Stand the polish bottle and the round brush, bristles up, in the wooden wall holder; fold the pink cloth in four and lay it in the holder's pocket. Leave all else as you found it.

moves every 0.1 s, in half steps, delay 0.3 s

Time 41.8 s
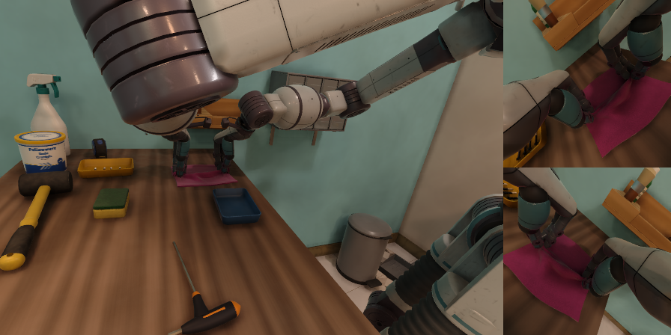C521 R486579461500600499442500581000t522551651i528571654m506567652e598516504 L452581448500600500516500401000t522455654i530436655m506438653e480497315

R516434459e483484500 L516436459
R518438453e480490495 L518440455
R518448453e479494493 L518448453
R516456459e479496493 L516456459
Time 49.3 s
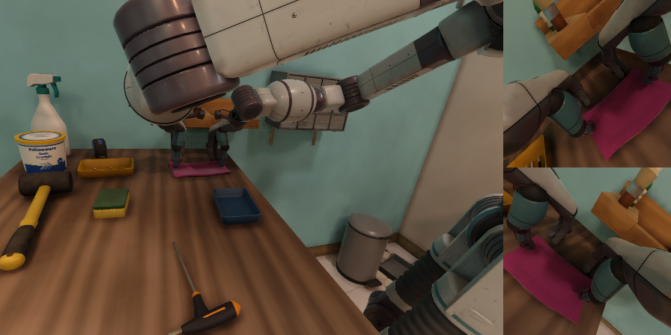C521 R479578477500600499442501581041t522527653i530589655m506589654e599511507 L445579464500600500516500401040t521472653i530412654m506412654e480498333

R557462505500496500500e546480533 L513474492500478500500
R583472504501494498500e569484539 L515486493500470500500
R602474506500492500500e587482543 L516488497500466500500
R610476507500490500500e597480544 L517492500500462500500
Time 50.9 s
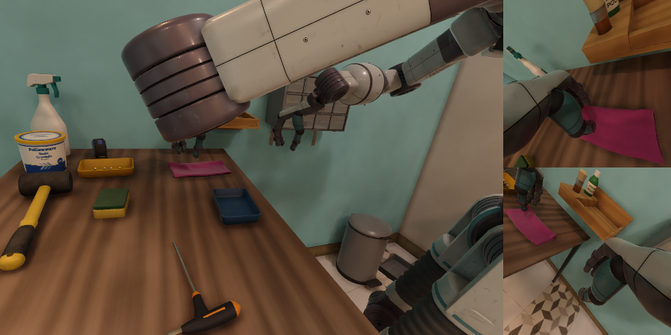C521 R542559481499600501428499570041t522527653i530589655m506589654e656491529 L457569461500600501588500453040t521472653i530412654m506412654e484506332

L518508502497460501500e515516543
L518506502498460499500
L518506502498462499500
L516508501496462499500
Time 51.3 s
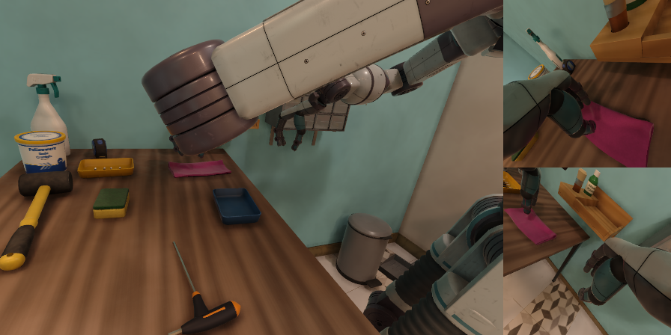C521 R542559481499600501428499570041t522528653i530589655m506589654e656491529 L460570461500600501598500479040t521472653i530412654m506412654e487511338

L518510502497462501500
L516508501497460501500
L518508502498462499500
L518510504498464499500e520514545
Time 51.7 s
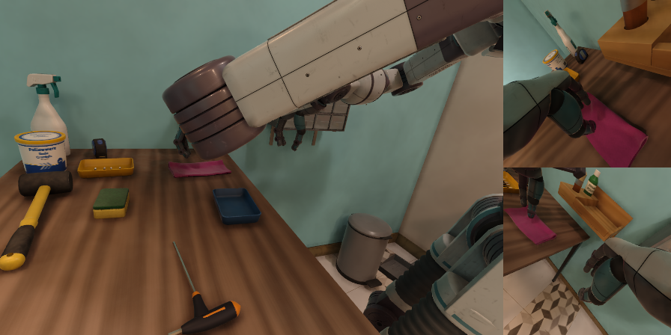C521 R542559481500600501428499570041t522527653i530589655m506589654e656491529 L463571461500600501600500507040t521472653i530412654m506412654e491515346

L515516501498468499500
L512526502498476499500
L506532500498486499500
L504536501497494501500
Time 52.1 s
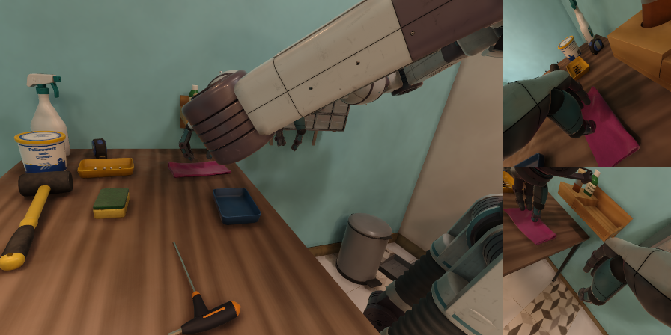C521 R542559481500600501428499570041t522527653i530589655m506589654e656491529 L466573461499600501595500532040t521472653i530412654m506412654e495519354

L500532500
L502524501
L500514500500500500500
hold
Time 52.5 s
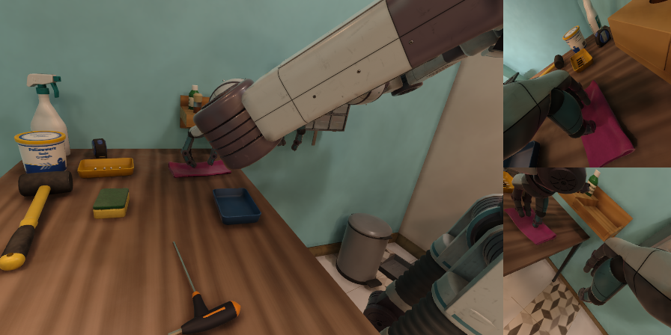C521 R542559481499600501428499570041t522528653i530589655m506589654e656491529 L467579461499600500592501538040t521472653i530412654m506412654e499522357

hold
hold
L499500497
L498504493500498500500
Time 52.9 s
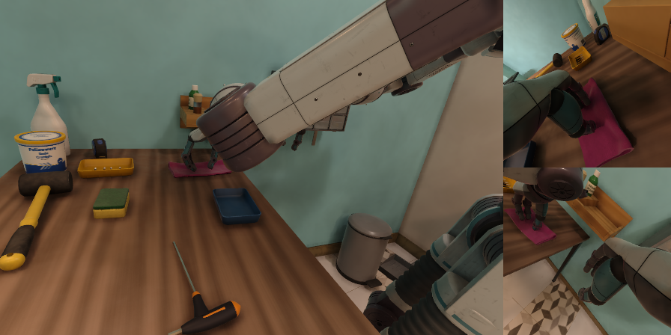C521 R542559481499600501428499570041t522528653i530589655m506589654e656491529 L467581461499600500592501539040t521472653i530412654m506412654e499522357

L496506492500496500500
hold
L500502500
hold
L500506500
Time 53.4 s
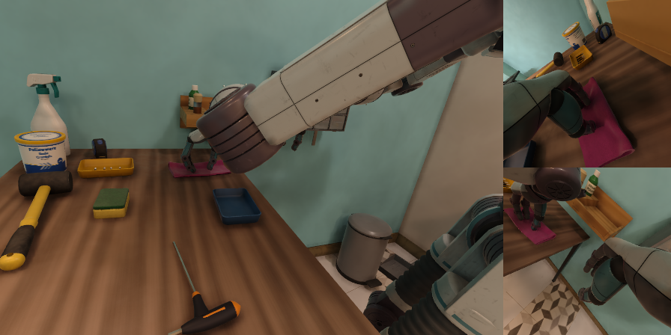C521 R542559481499600501428499570041t522528653i530589655m506589654e656491529 L467582460499600500592501540040t521472653i530412654m506412654e499523356

hold
L500504500
L500504500
L500506500
hold
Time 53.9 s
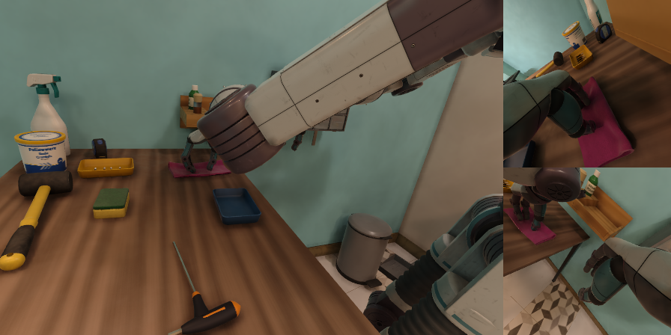C521 R542559481499600501428499570041t522528653i530589655m506589654e656491529 L467582460499600500592501540040t521472653i530412654m506412654e500523357

Li501500501
hold
Lm500500501
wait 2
Lt500497500i500505500m500503500
Lt500496500i500507499m500506499
Lt500496500i500507499
Lt500496500i500507500m500505500
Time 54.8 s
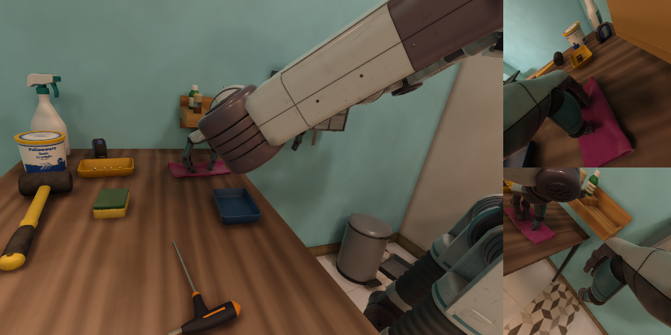C521 R542559481499600501428499570041t522528653i530589655m506589654e656491529 L467582460499600500592501540040t521472653i530412655m506412655e500523357

Lt500496500m500504500
Lt500496500i500505500m500504500
Lt500495500i500507499m500504500
Lt500495500i500507500m500504501
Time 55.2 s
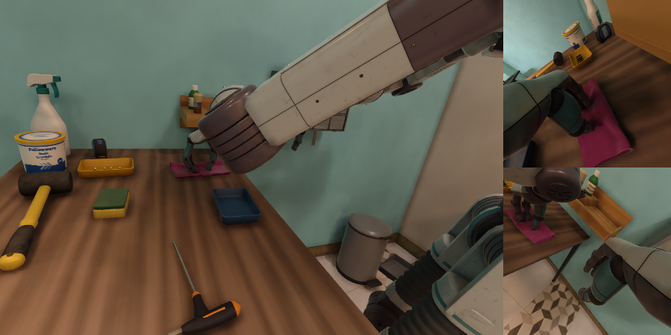C521 R542559481499600501428499570041t522528653i530589655m506589654e656491529 L467582460499600500592501540029t521469653i530420655m506418654e500523357

Lt500495500m500504501
Lt500495500i500506500m500504500
L500506500t500494500i500507500m500505500
Lt500494500i500507499m500505500
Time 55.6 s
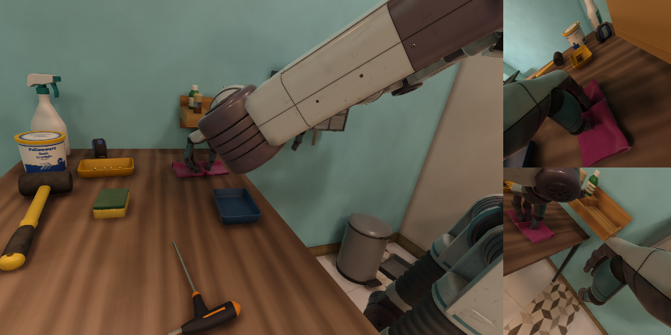C521 R542559481499600501428499570041t522528653i530589655m506589654e656491529 L467582460499600500592501540019t521464653i530426655m506423655e500523357

Lt500493500i500508499m500505500
Lt500493500i500508499m500505500
Lt500497499i500504499m500505500
Li500502499m500505500
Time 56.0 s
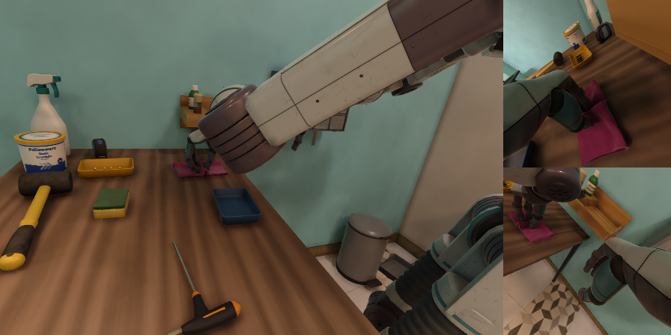C521 R542558481499600501428499570041t522528653i530589655m506589654e656491529 L467582461499600500592501540009t521460654i530432655m506429655e500523357

Lm500506500
Lm500506499
Lt501490498i499506498m500502498
Lt502477493i499514494m500506496
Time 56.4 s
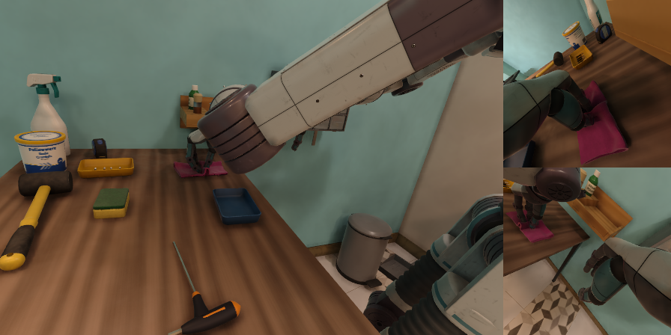C521 R542559481499600501428499570041t522528653i530589655m506589654e656491529 L467582460499600500592501540006t521460654i530434655m506433655e500523357

Lt504466487i499522490m500509494
Lt505463485i499524489m501511494
L501502498t505464485
L499494497
L498478499t505464485
